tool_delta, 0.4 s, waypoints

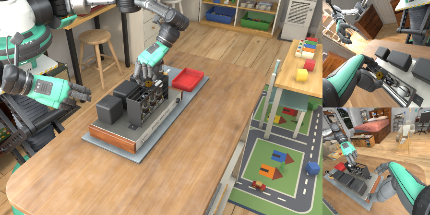R -253 478 705, 23 70 67, 94 0 -33, 69, tips 15 5 124, 24 89 126, 6 89 125, -10 40 66, -22 39 59. L -48 539 880, 0 100 0, 85 0 52, 34, tips 15 -22 124, 24 -71 126, 6 -72 125, -10 -40 66, -21 -39 60. Base. Camera 738, 0 60 80, 100 0 0

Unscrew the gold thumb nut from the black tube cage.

R500500500t500500500i500500500m500500500r500500501l500500500 L500500508500500500499t500500500r500500500l499500500 B500500500
